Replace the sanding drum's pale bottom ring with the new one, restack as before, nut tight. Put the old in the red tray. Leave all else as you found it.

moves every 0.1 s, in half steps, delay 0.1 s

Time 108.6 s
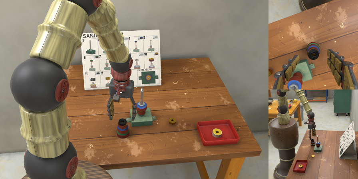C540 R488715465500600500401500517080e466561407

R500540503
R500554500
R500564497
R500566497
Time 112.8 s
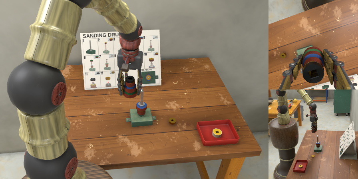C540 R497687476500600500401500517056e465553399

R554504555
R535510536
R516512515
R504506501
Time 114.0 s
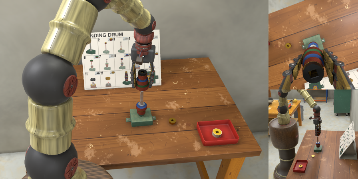C540 R509690488500600500401500517056e472559409

R498520499
R500520497
R500520497
R500524497
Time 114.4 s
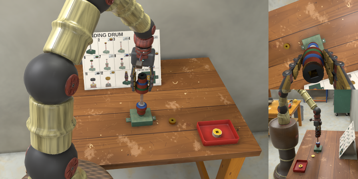C540 R509695488500600500401500517056e473561412

R498528499
R498532499
R498532499
R498532499
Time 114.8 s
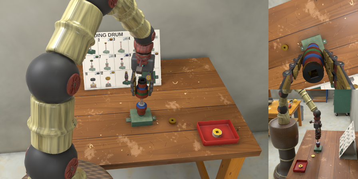C540 R509702488500600500401500517056e475564415

R498532499
R498532499
R498532499
R498524499
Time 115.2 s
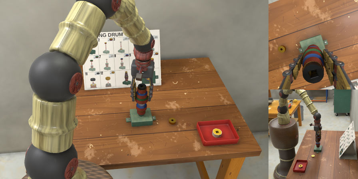C540 R509710488500600500401500517056e476568418

R498514499
R498504499
hold
hold
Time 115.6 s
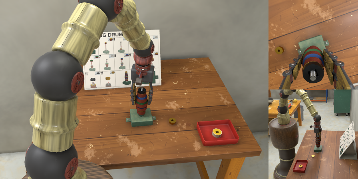C540 R509714488500600500401500517056e477570420

R498496499500500500516
hold
hold
hold
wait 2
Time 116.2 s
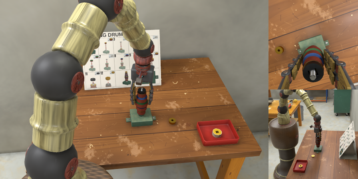C540 R509714488500600500401500517063e477570420

hold
R500498497
R500496497
R500484497500496500500
R500468497500488500500
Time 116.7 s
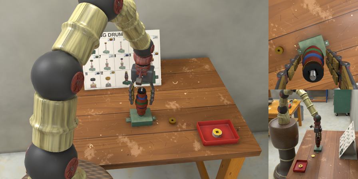C540 R509714488500600500401500517072e477570420

R498444499500478500500
R498426499500470500500
R498414499500466500500
R500416497500464500500
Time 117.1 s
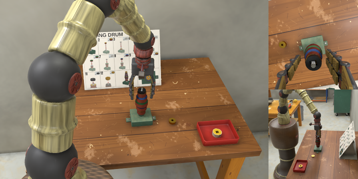C540 R509704488500600500400500502072e475565415

R505428496500470500500
R518446493500474500484
R544466491499472502500
R568480489499468502500
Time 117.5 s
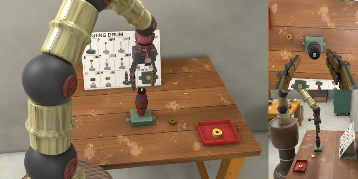C540 R511689488500600501402500478072e473559409

R582494487500464500500
R585504486501464498500
R579522484500464497500
R571540486500462497500
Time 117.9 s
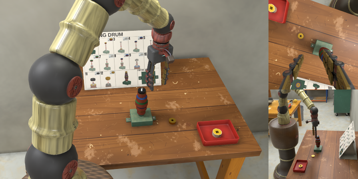C540 R527687486499600501411499454056e481561409

R556556489501462498500
R544568491501464498500
R533576492500464497500
R525580494500462497500
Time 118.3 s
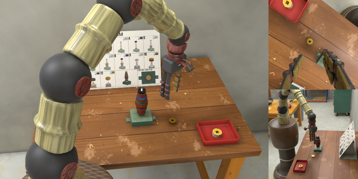C540 R541699483499600500428499431056e490569414

R515582496501462498500
R510584497501464498500
R505582496501464498500
R501576496501466498500
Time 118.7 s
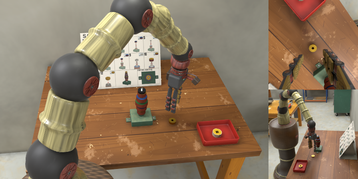C540 R546718483499600499450499413056e497579420

R498558499501476498500
R497534500501484498500
R497514498
hold
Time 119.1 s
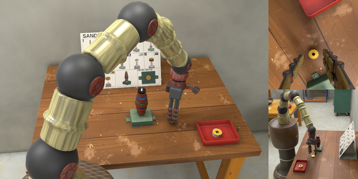C540 R546731483500600499468499405056e500587424

hold
hold
hold
hold
R497496500
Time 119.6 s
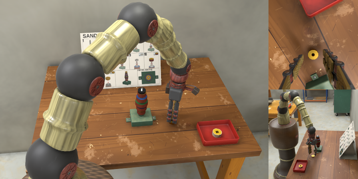C540 R546732482500600500468500405056e500587424

hold
hold
R497496498
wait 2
R497504498
R497514498
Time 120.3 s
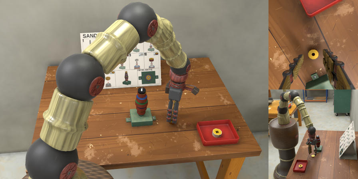C540 R546732483500600500468500405056e500587424

R497524498
R498530499
R500526497
R500516497
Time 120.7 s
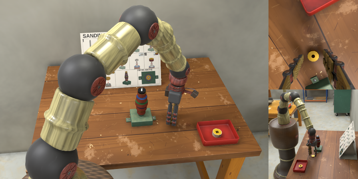C540 R546737482500600499468499405056e501591425

R498504499
hold
hold
R498496499500500500469
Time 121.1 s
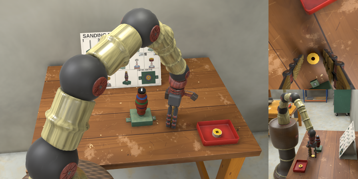C540 R546740482500600500468500405056e502592426

hold
hold
hold
hold
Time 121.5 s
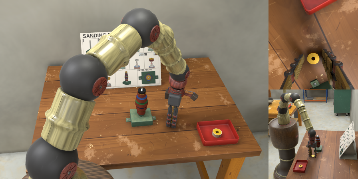C540 R546740482500600499468499405048e502592426

hold
hold
hold
hold
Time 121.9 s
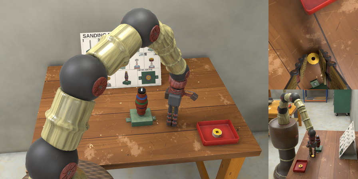C540 R546740482500600499468499405032e502592426

hold
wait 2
R498484499501494498490
R497468498501488498500
R497442498500478500500
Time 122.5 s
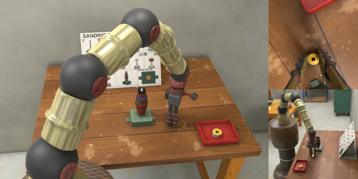C540 R546739482500600500470500405031e502592426

R497422498499470502500
R494412498499466502500
R491410498500464500500
R489408502500462500500
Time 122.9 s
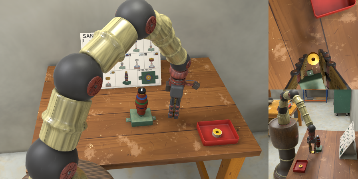C540 R546725482500600500490500401031e498583421

R484410501499462502500
R479412502499464502500
R473414502499464502500
R465414504500464500500
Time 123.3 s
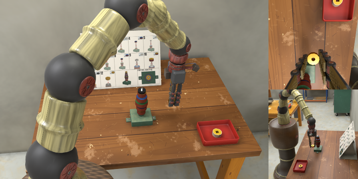C540 R543706483500600500518500402030e492572415

R456420505500464500500
R444432505499462502500
R431446508499462502500
R422464511500464500500
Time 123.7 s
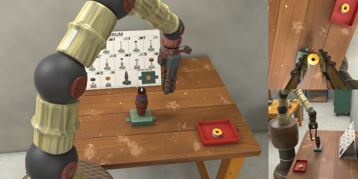C540 R533690484500600500545500411030e484563410

R414482511500464500500
R416498509499464502500
R424506508500468503500
R448514506500476503500
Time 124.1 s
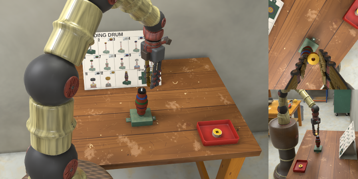C540 R516686487501600500567499426030e474559408

R473516502502484501500
R491510498
R498500496500498500500
R500496497
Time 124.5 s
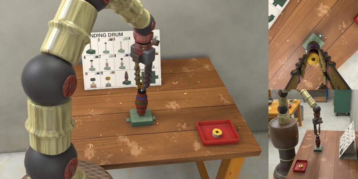C540 R509689488500600500576500435030e472559409

hold
hold
R502498501
R504502501
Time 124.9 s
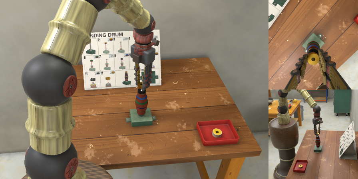C540 R509689488500600500577500436030e472559409

R503506500
R500508500
R498506499
R498504499500508500500
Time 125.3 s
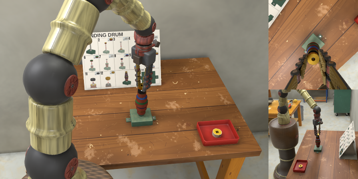C540 R509692488500600499577500436030e473560410

R498502499502546501500
R498500499503586500500
R498500499501606498500
R498500499500610500500
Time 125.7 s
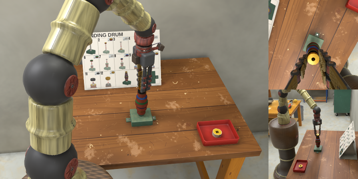C540 R509692488500600500543500410030e473561411

R497500500500610500500
R497500500500610500500
R496500502501610498500
R498500503501610498500
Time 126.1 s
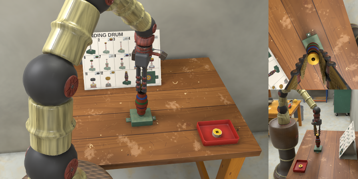C540 R509692488500600500463500407030e473561411

R498500503500612500500
R498500503503612500500
R499500504503610500500
R499500504503610500500
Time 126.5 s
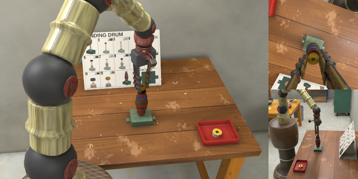C540 R509692487500600500407500464030e473561411

R501500506501610498500
R501500506501610498500
R501500506501610498500
R502500507502612497500
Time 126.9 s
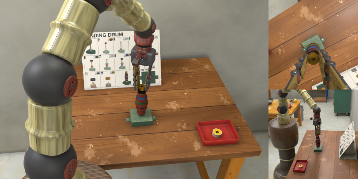C540 R509692487499600499410500544030e473561411

R504500505502612497500
R504500505502610497500
R505500504502610497500
R505500504502610497500
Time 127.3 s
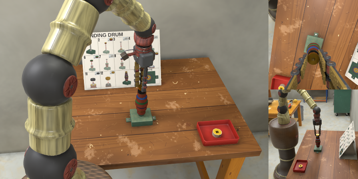C540 R508692488499600499471500596030e473561411

R505498504500610497500
R506498502500610497500
R504498501500610497500
R504498501500610497500
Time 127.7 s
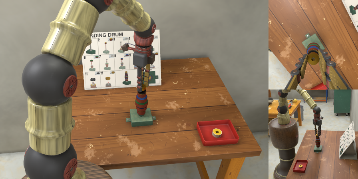C540 R508692488499600500551501586030e473561411

R504498501500610497500
R504498498501610498500
R504498498501610498500
R502498497501604498500
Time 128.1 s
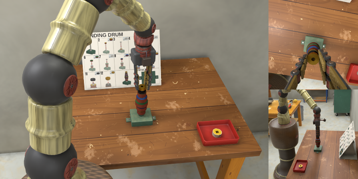C540 R509692488499600500598501522030e473561411

R501498498501566498500
hold
hold
hold
